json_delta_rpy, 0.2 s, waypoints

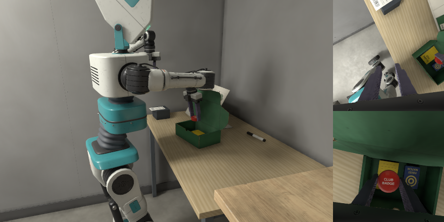R 512 49 901, 17 1 -98, 4 -100 0, 54. L 310 250 1128, 0 0 -100, 86 -50 0, 35. Base. Camera -235 -1009 1342, 44 85 -29, 89 -46 -2

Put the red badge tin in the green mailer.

{"right": {"position": {"x": -0.2, "y": -0.5, "z": -9.3}, "rotation": {"roll": 0.0, "pitch": -0.1, "yaw": 0.0}, "grip": 0.37}, "left": {"position": {"x": -0.1, "y": -0.2, "z": 0.0}}}
